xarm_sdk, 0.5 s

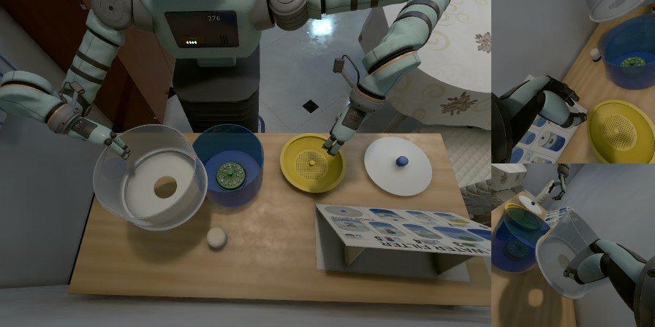R 480 -164 275, 13 25 -96, 43 86 28, 0, tips 13 35 104, 14 45 104, 4 44 105. L 439 323 263, -18 -6 -98, -91 39 15, 25, tips 13 -21 104, 18 -58 105, 4 -58 105. Base. Camera 734 145 783, -41 -4 -91, -2 100 -4
right.set_servo_cartesian([480.4, -163.8, 274.7, 163.6, 0.0, 153.5])
right.set_gripper_position(0)
right.move_thumb(12.9, 35.1, 103.7)
right.move_index(14.5, 45.3, 103.5)
right.move_middle(3.9, 43.6, 104.7)
left.set_servo_cartesian([439.5, 323.0, 262.6, 171.5, -7.0, -112.4])
left.set_gripper_position(260)
left.move_thumb(12.9, -20.6, 104.5)
left.move_index(18.1, -58.0, 105.4)
left.move_middle(3.7, -57.7, 105.0)
base.move(0.0, 0.0, 0.0)

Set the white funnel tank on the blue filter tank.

right.set_servo_cartesian([436.5, -81.6, 279.2, 162.3, 0.2, 165.9])
right.move_thumb(15.9, 65.1, 85.7)
right.move_index(16.7, 33.1, 98.1)
right.move_middle(4.2, 32.2, 97.8)
left.set_servo_cartesian([439.2, 323.6, 262.3, 171.5, -7.0, -112.4])
left.set_gripper_position(265)
left.move_thumb(13.1, -20.7, 104.5)
left.move_middle(3.7, -57.6, 104.8)
base.move(-0.1, 0.0, 0.0)
